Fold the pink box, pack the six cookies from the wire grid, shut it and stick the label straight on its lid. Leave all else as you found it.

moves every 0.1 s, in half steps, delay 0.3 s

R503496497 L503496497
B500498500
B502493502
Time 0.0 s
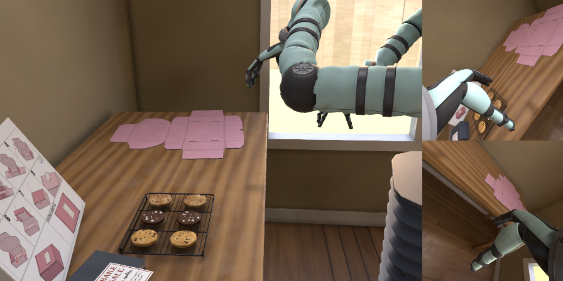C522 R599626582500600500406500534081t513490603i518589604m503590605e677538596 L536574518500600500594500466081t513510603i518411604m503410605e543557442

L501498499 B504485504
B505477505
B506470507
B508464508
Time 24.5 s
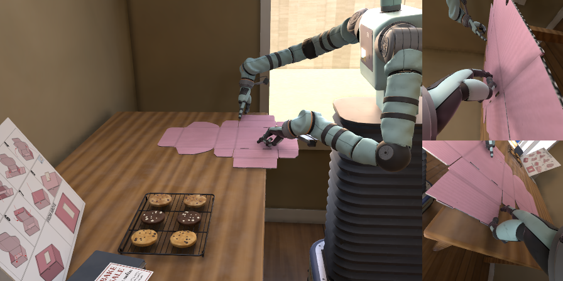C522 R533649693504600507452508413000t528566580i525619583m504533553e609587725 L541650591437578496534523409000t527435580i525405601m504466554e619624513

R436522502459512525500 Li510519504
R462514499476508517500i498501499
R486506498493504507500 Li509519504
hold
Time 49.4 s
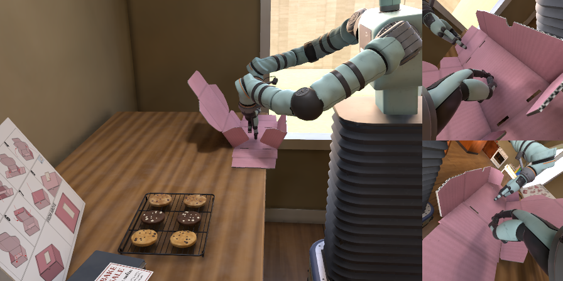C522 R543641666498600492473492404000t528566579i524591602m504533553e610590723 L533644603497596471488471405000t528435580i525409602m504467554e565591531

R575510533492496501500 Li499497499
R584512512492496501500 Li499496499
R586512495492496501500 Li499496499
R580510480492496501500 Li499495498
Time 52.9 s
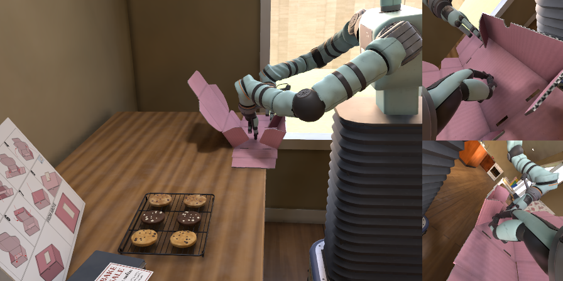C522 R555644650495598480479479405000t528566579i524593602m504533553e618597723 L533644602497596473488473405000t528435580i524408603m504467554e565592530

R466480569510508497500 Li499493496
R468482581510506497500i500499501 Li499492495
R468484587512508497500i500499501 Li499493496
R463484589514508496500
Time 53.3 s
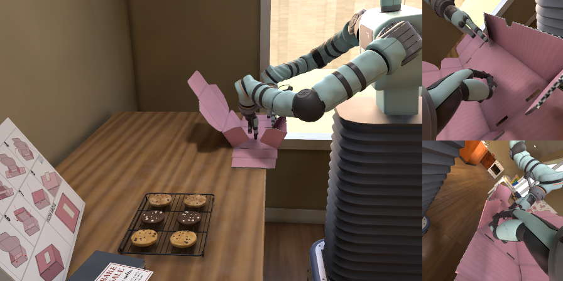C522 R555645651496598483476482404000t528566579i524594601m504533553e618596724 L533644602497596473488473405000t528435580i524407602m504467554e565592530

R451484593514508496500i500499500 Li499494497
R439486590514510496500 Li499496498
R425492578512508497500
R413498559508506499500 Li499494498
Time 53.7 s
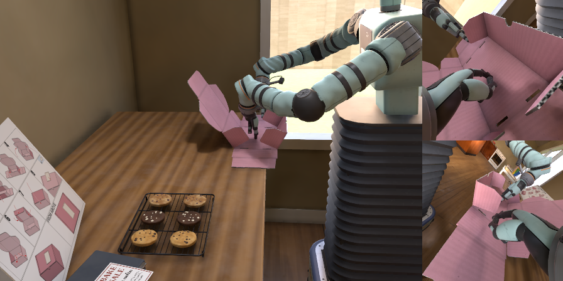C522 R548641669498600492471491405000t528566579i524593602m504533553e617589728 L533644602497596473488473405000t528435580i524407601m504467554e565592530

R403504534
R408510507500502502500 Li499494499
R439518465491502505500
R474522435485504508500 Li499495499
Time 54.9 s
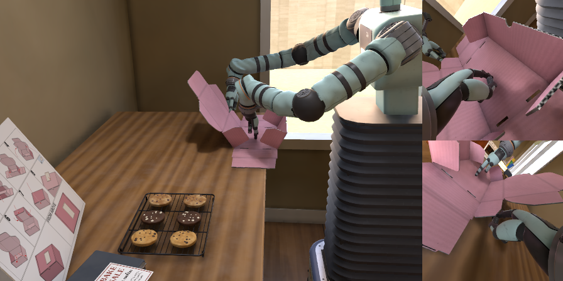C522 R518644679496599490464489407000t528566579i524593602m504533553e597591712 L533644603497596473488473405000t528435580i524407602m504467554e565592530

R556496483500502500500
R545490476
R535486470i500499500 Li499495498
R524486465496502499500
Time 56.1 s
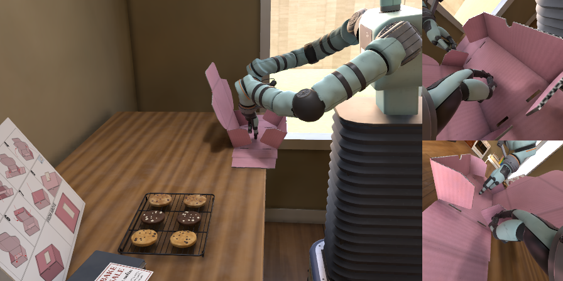C522 R535641660493599487454485413000t528566579i524590602m504533553e609592722 L533644603497596473488473405000t528435580i524408602m504467554e565592530

R479520476496508502500
R508510501493504505500
R542498529489500507500
R555492552485498510500
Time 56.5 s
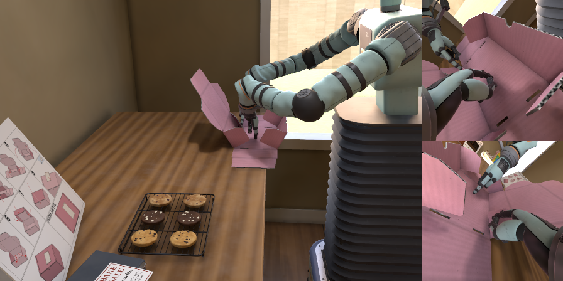C522 R530644653490598484449481416000t528566579i525593602m504533553e606597716 L533644603497596473488473405000t528435580i524408602m504467554e565592530

R554494564485496510500i499499500 L504512500490496501500
R551496570485496508500i499499501 L510490499490480501500i499496498
R547496573483496508500 L516464500490464501500
R549492572483496510500i500499501 L523442503492456501500i500501500
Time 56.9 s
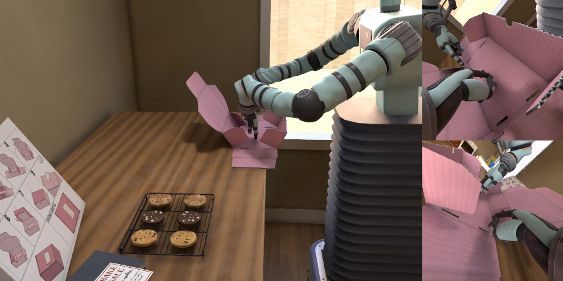C522 R536645656485596476449472419000t528566579i525594601m504533553e615599720 L533644602497596473488473405000t528435580i524407602m504467554e565592530

R553486570485498510500i500499500 L533438506496456500500i501503501
R555484568485498508500 L542440511498456500500i501504502
R555486566483496508500 L546442514498456498500
R551486568483496510500 L546446516498456498500
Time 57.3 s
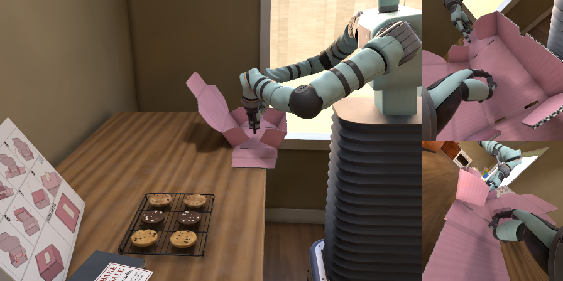C522 R546645672479591464453459422000t528566579i524593602m504533553e632600726 L536638603504595468509468406000t528435580i523404600m504467554e564588527

R546488563485496510500 L540450517498460498500
R531492538 L525468509498476498500
L510488501500490498500
hold
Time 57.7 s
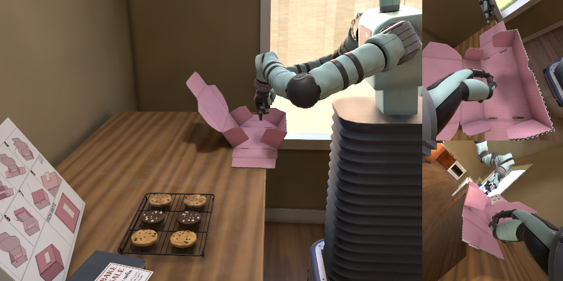C522 R556642684475585455457448426000t528566579i524592602m504533553e646601728 L544626606512594470536467413000t528435580i524407602m504467554e560580527

hold
R502496498
hold
R504496500
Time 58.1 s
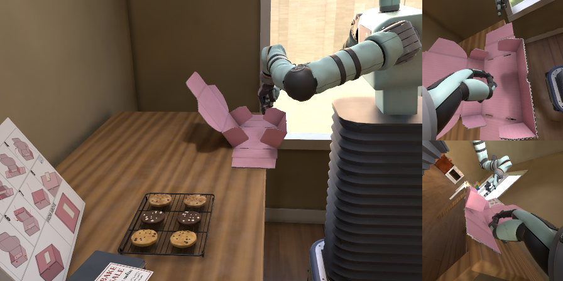C522 R561641691472582450460443428000t528566579i524592602m504533553e650600728 L549621608517594471549466420000t528435580i524408602m504467554e559576528

R504496498 L504496498
R503496496
hold
hold
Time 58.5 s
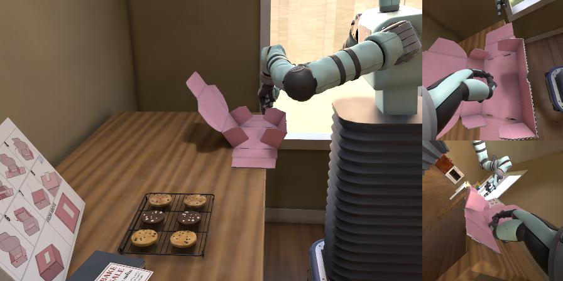C522 R561641691473582450460443428000t528566579i524592602m504533553e650600728 L549621608518594471549466420000t528435580i524408602m504467554e559576528

hold
Lt500501502m500500501
Lt499512513i498501501m500502510
Lt494539525i496502501m500491534
Lt490562523i494503502m499465548
Lt489557513m499445540
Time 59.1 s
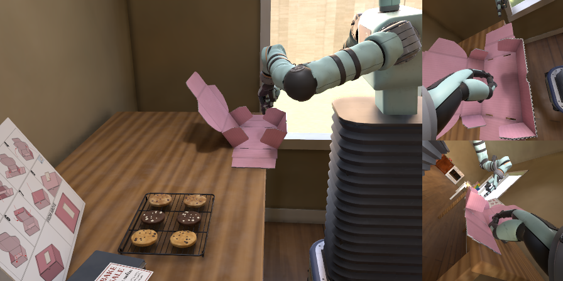C522 R561640691473582450460443428000t528566579i524592602m504533553e650600728 L549621607518594471549466420000t528435580i524408602m504467554e559576528

Lt489543500m499452519
Lt493523496
Lm500489499
hold
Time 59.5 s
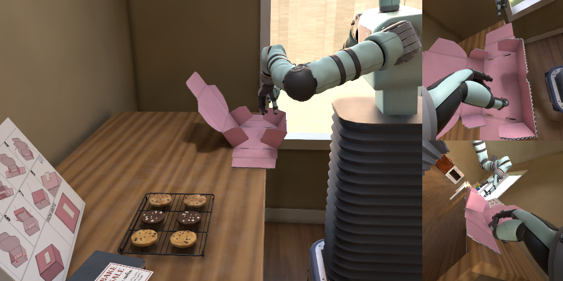C522 R561640691473582450460443428000t528566579i524592602m504533553e650600728 L549621607518594471549466420050t520487607i519410604m504440602e559576528

hold
Rt500498502m500500501
Rt499487513i498499501m500499510
Rt494461526i496497503m500509535
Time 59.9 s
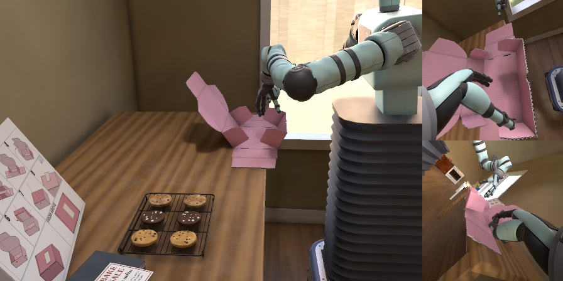C522 R561640691473582450460443428000t528566579i524592602m504533553e650600728 L549621607518594471549466420081t513509604i518411604m503412606e559576528

Rt490441524i495496502m499535548
Rt489439512i495496502m499555540
Rt490461502i497499501m499548519
Rt493477497
Rt496489497m500511499
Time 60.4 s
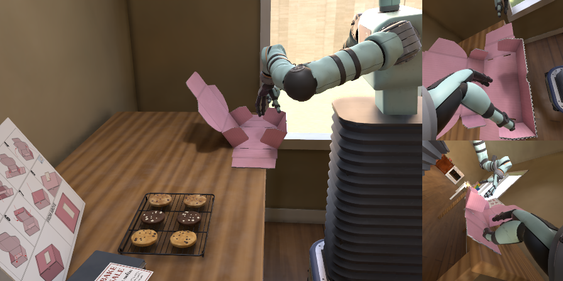C522 R561640691473582450460443428005t525545598i521591603m504534576e650600728 L549621607518594471549466420081t513510603i518411604m503411605e559576528

Rt498493498
hold
hold
hold
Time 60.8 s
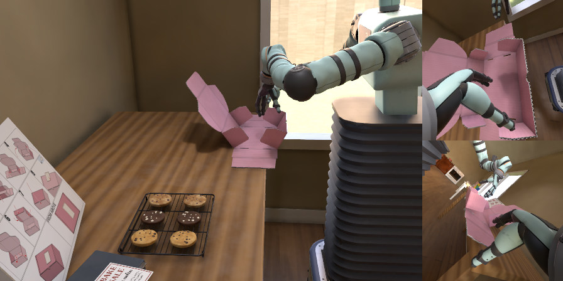C522 R561640691473582450460443428081t513493604i518588605m503587606e650600728 L549621607518594471549466420081t513510603i518411604m503411605e559576528

R520524518491500505500e511536472 L514508500498482498500
R539550536481498510500e518562449 L527520503498462496500
R545560541479498513500e507562447 L531522506498456496500
R541556537481498510500e494550452 L529522506496454497500
R525534521e490528471 L525522507495454495500
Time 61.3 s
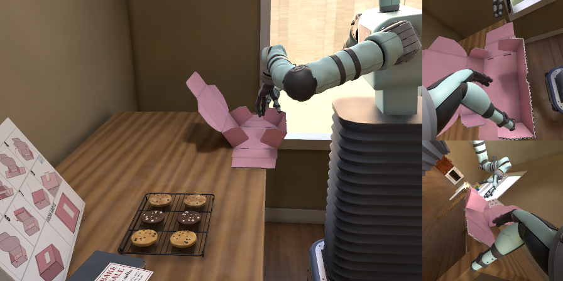C522 R563643693472580448461440430081t513489603i518588605m503590605e652603726 L550622607520594471553465423081t513510603i518411604m503411605e559576528

R509510505 L519524508497458494500
R502498498500500500500 L513532504498468498500
R502496498 L506538503500478500500e507530511
L496544502500488500500e513538506
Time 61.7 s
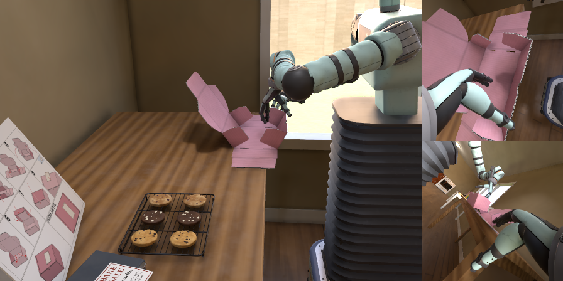C522 R570653700467571438467429438081t513489603i518588605m503590605e652614716 L556627609530592476573462443081t513510603i518411604m503411605e558577532

L488548499
L490540499
L494530499
L496516499
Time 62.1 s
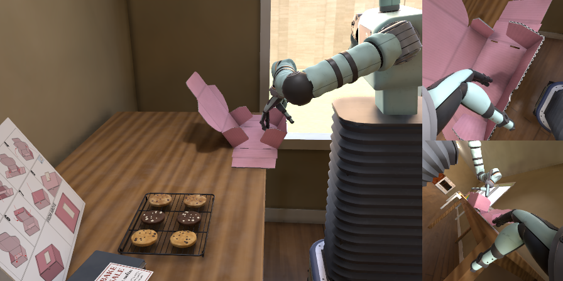C522 R570654700467570437467429438081t513489603i518588605m503590605e652614716 L557636611537591483583459462081t513510603i518411604m503411605e559582534

Lt500495502m500497500
Lt500492503
Lt500491503m500495500
L501510496t500489504m500493501
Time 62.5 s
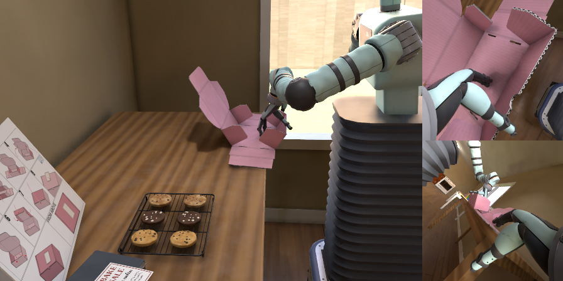C522 R571654700467570437467429438081t513489603i518588605m503590605e652614716 L555642612536592483583460462081t513516601i518411604m503414605e561586535

Lt499487505
R498498498 Lm500492501
Lt499486505m500491500
R496498500 Lt499486504
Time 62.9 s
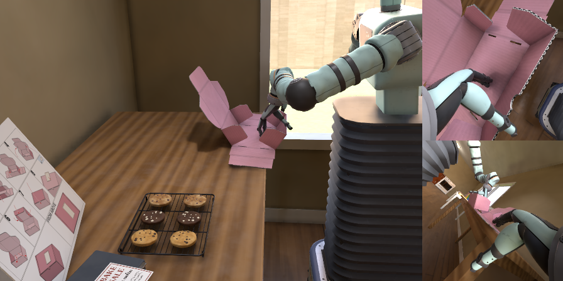C522 R571654700467570437467429438081t513489603i518588605m503590605e652614716 L555642612535592483584461461081t513517601i518411604m503414605e561586535

Lt499485504m501490499
Lt500484505m501489499
Lt500484505
Lt501485505m501488499
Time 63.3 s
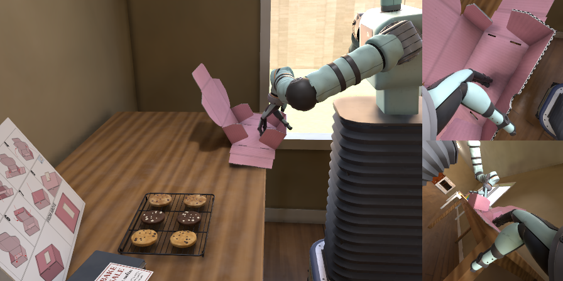C522 R570654700467570437467429438081t513489603i518588605m503590605e651614716 L556642612535592483584461461081t513515601i518411604m503414606e561586535

Lt501486504m501487498
R498498498
Lm501486498
L498512496497502490500m501485498
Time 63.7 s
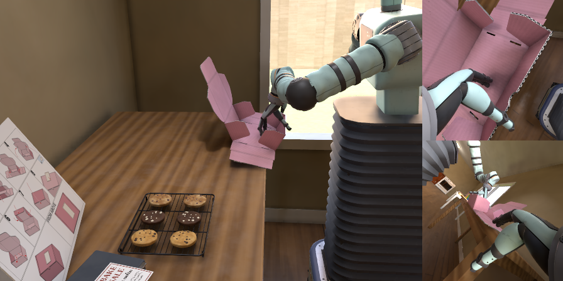C522 R570654700467570437467429438081t513489603i518588605m503590605e651614716 L556642612535592483584461461081t512510603i518411604m503414606e561586535

L494510499494504483500
L492508499491504477500m502485497
L490506499489504475500t501489502m502484497
L492508497492510481500t501490502
L497512492499520494500t501491502m501483496
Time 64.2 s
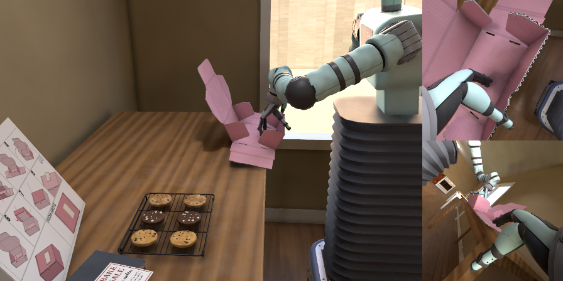C522 R570654700467570437467429438081t513489603i518588605m503590605e651614716 L556641612537591482582459461081t512509604i518411604m503413606e560585536

L501514488505526505500
L502516486507526507500t499493502m502482496
L500516484509524507500t496493501m502481495
L498518484509524507500t493493501
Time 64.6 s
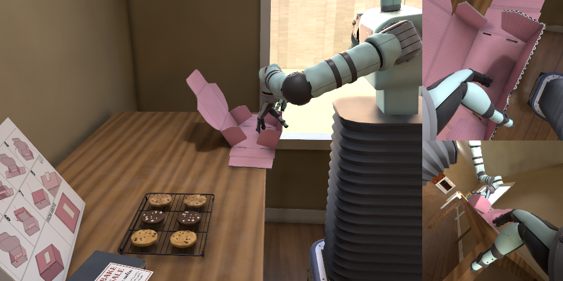C522 R570654700467570437467429438081t513489603i518588605m503590605e651614716 L554640611545585473574447457081t515508604i518411604m503413606e559583539

L496518486507520505500t491493502m503480495
Lt489493501m503479494
Lt488492502
Lm501479494
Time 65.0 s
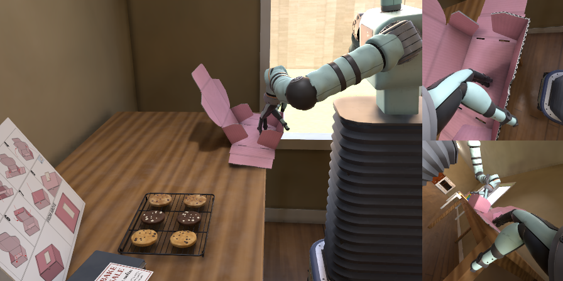C522 R570654700467570437467429438081t513489603i518588605m503590605e651614716 L554641610535589471569455444081t520509604i518411604m503413606e561586534

Lt497499500m500478494
Lt499500500m500477494
Lt501502499m499477493
R497510490500498500500 Lt502503499m499476493
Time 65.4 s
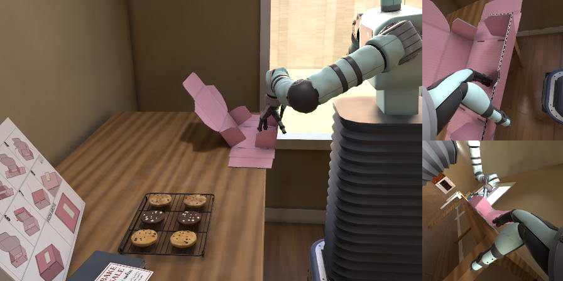C522 R570654700467570437467429438081t513489603i518588605m503590605e651614716 L554642609530591472567459438080t509504605i518411604m505413605e562586532

R491536473502494500500e476528469 Lt502503499
R485550460502492500500e466540450 Lt502504499m499475493
R482546454500494500500e466532456 Lt502503499m498475493
R485522462500494498500e481516476 L498510498498500496500t502502499m498474492
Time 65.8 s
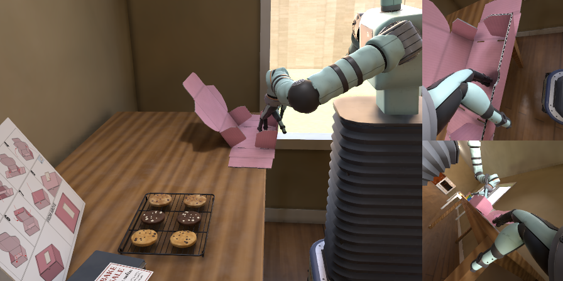C522 R570656698467570437468429437081t513489603i517588605m503590605e650614715 L554642609530591472567459438081t510506604i518411604m505413605e562587532

R493484477 Lt502501500
R496450486502500500500 Lt501501500m498474492
R495430489 Lm498474492
R492424485 L500512496
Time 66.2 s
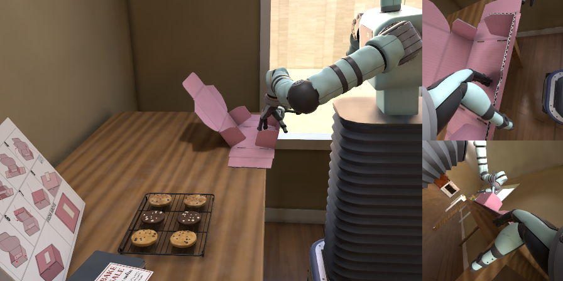C522 R567663690471570435471429436081t513489603i518588605m504590605e644621707 L554642609529591472567460438081t512510603i518411604m504412605e562587532

R490422483
R489428479508504497500 Lm498474491
R486436471527512493500
R486442467541520489500 Lm497474491
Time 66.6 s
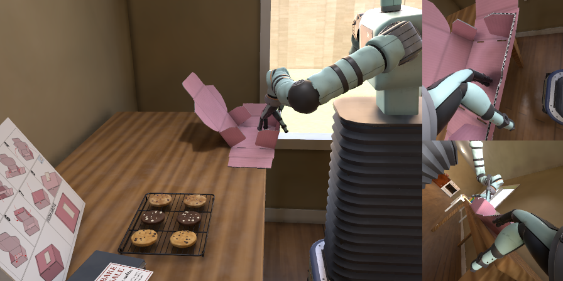C522 R566648687470571437470430435081t513489603i518588605m504589605e649619710 L554642609529592472567460438081t513510603i518411604m504411605e562587532

R485444464545522488500
R483454462537526487500m500502499 L496512497497506494500
R481472464519534488500e498478520 L493512493497520494500
R480486466502542486500e498498502 L491512489496530497500
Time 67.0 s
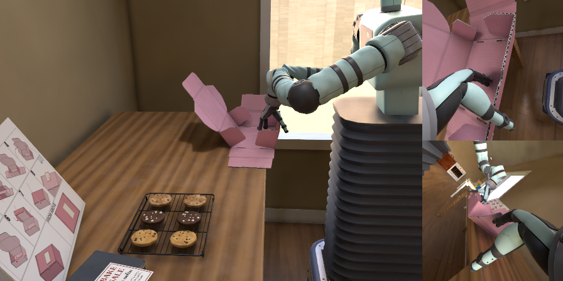C522 R564637682470583454461445426081t513489603i517588605m504589606e655615715 L554642609529592473567460438081t513510603i518411604m504411605e562587532

R480496468494546485500e498518482 L489512489496532497500
R478498466490548483500e492534465 L491512491497526494500m499477492
R475498465490550483500e486542451
R472500467488548483500e477544446 L498512496496504497500t499500500m499478493
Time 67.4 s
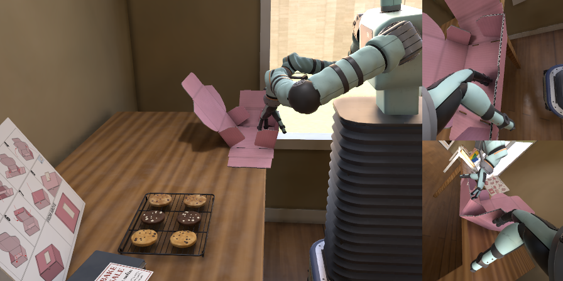C522 R560630675471593476437463431081t513489603i517588605m503590605e655610719 L553642608525592469559460430081t513511603i518411604m503409604e562587531

R471502473484540482500i501503499m500499501e470540449 Lm499478493
R467510480475528477500 Lm499479493
R465518490464514472500i501504499 Lt498499500m500479494
R464524500458504471500 Lm500480494
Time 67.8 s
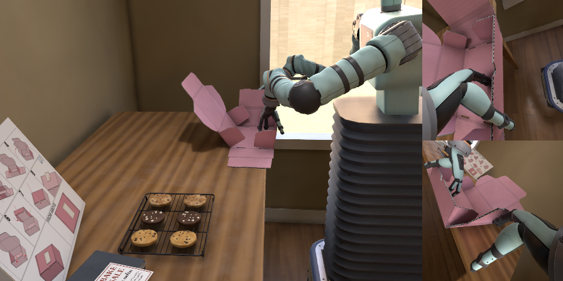C522 R556630668475594478413468462081t513489603i517587605m504591605e652618710 L552642607521592466550460423081t514511603i518411604m503409604e562587530

R464524504456500471500i501503499
R464524504456500471500 Lt499499500
R464524502456500471500e459498493 Lt499498500m499480494
R456522501456500471500i501501500
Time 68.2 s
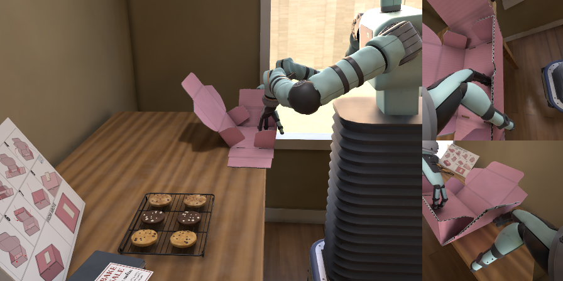C522 R548634665492588453404481481081t513489603i517589604m504590606e643621707 L552642607521592466550460423081t513510603i518411604m503409605e562587530

R438520502460498469500 Lt499497500m499481494
R423518495464494466500 Lt500496501
R420516486466494468500i502501500 Lm500481495
R434510470472498473500i501500500 Lm500482495
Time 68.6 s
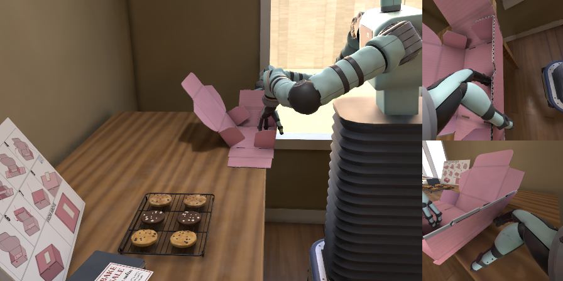C522 R540639665510567427401498484081t513489603i517590604m504590606e632620706 L552642607521592466551460423081t513508603i518411604m503409605e562587530

R465502444482502482500i500499501
R495488440488508485500
R519472461490512483500i499499500 Lm499482495
R535466477489514479500t503502501
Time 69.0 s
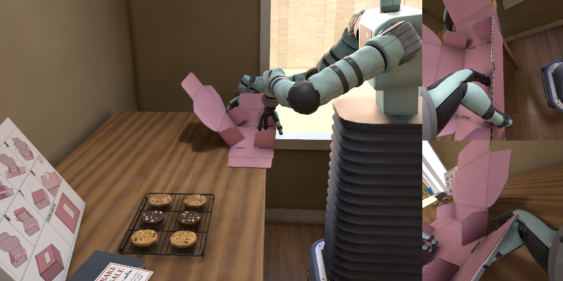C522 R526641661525545414403514479081t512489603i519591604m504590606e610614700 L551642607521592466550460423081t513506604i518411604m504409605e562587530

R540468483490518471500
R531472486491522459500t504501501i500498501 Lm499483495
R511476491494522450500t504500500i500497501e503486524
R499484490494526454500i500498501m500495501 Lm499483496
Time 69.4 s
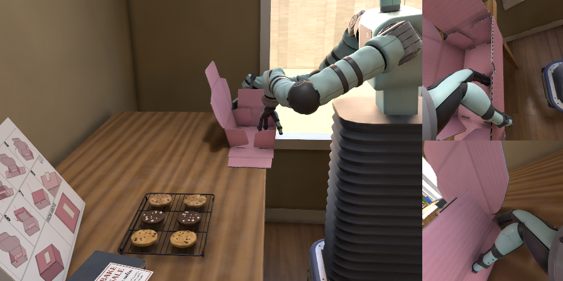C522 R529635651523532408405528486081t510489603i517590604m504590606e614616700 L552642607521592466550460423081t513506604i518411604m503409605e562587530

R500492482497540472500t505501501i500498501m500492502 Lt500499500m499483496
R507498477500550498500m500490501 Lt500499500m499483496
R515506476507546523500m499489502
R516510480515538536500t504505502m499489502
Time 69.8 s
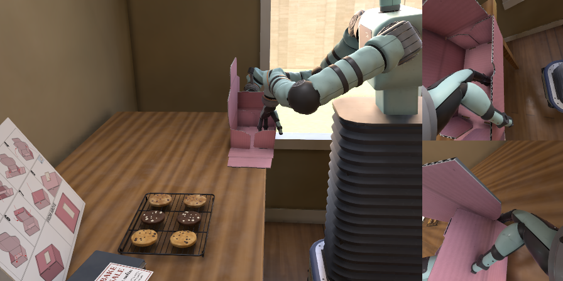C522 R531631650515522404416554499081t511488603i518590604m504596604e617614706 L552642607521592466550460423081t513506604i518411604m504409605e562587530

R512508486518532532500e567550435 Lt500499500
R508506497519536522500t500505502i499495502m500491501e560548418
R503502508518550514500t498505502e559548388
R502498514513550508500i499494502e547536395
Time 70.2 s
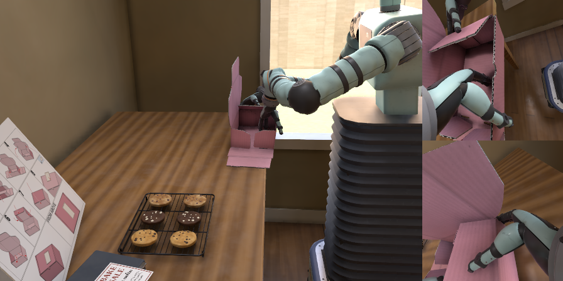C522 R532632647477527406414540532081t517487603i519592603m503591605e631622702 L552642607521592466550460423081t513506603i518411604m504411606e562587530

R501498512508530503500t496505501m500496500e525518440 Lm497482495
R501502506504512500500t495505501i500501500e507506477
Ri500503499m499499500 Lt500503501m496484495
Rt494504501m499501500 L498514498t500504500
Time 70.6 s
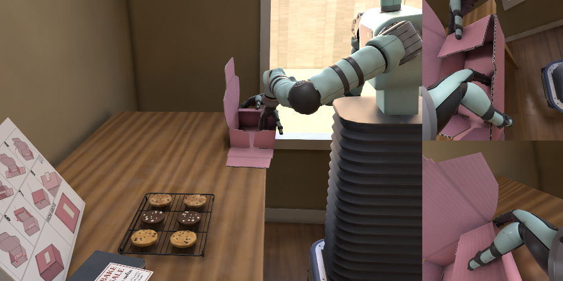C522 R532632648448532421425528560081t517489603i518586605m504587606e642631683 L552642607521592467550460423081t513506603i518411604m505409606e562587530

Rt494504501m500502500
Rt493504501m500504500 Lt499502500
Rm500504500 Lt499502500
Rt493504501m500503500 Lm496484496
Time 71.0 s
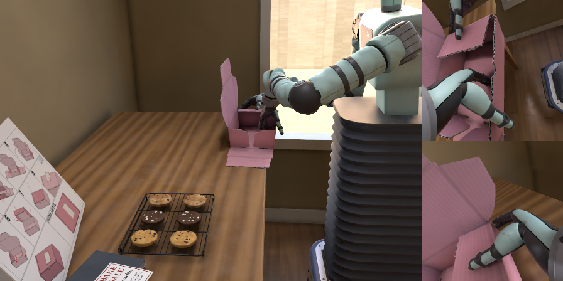C522 R532632649446532422427528563081t516489603i518588605m503585606e643632680 L552642607521592466550460423081t513509603i518411604m504410605e562587530

hold
hold
Rt494503500 Lt500499500
Lm495485496
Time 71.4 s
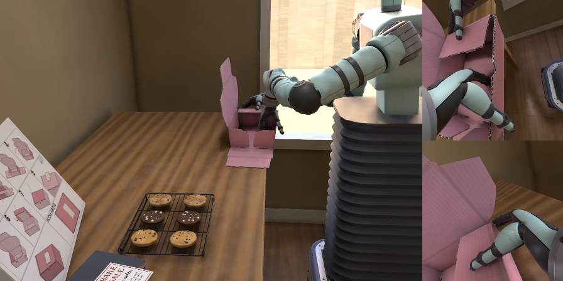C522 R532632649446532422427528563081t514490603i518588605m503589606e643632680 L552642607521592466550460423081t513512603i518411604m504410605e562587530

R499504504504502501500t497505501i500497500m500497499 Lt500499500
R509496507513516504500t499509501i500491500m500492499e518504480
R517488510523526509500t500515501i500489500m500489500e529506470
R519484504534518514500t499515500m500487500e523502489
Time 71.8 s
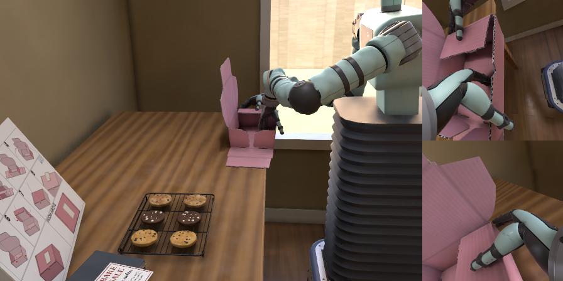C522 R532632649446532423427528563081t513490603i518588605m503589606e643632680 L552642607521592467550460423081t513511603i518411604m504410605e562587530

R514484496544506513500t498513500i500491499m500487500e510498517
R507484489551490508500t497512500i500490500m500488500e489492542
R502484486553474502500t497508500i500494500m500495500 Lm495485497
R498488484550464494500t497505500i500495500m500495500
